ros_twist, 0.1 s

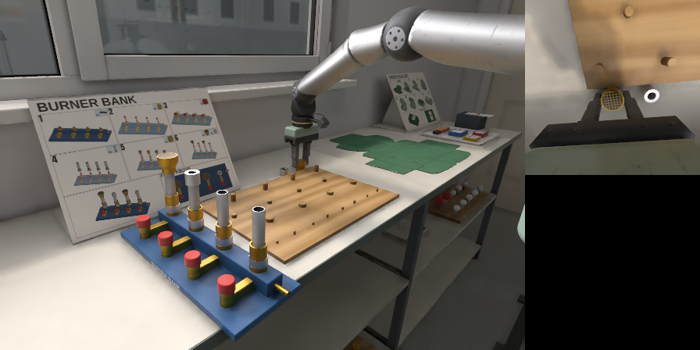R 175 -696 29, 0 0 -100, 94 34 0, 39. Base. Camera 655 156 358, -35 -86 -36, -93 37 1

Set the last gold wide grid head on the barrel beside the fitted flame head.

twist: {linear: {x: 0.000, y: 0.000, z: 0.023}, angular: {x: 0.00, y: 0.00, z: 0.00}}
gripper: {position: 0.029}
cmd_vel: {linear: {x: 0.000, y: 0.000}, angular: {z: 0.00}}
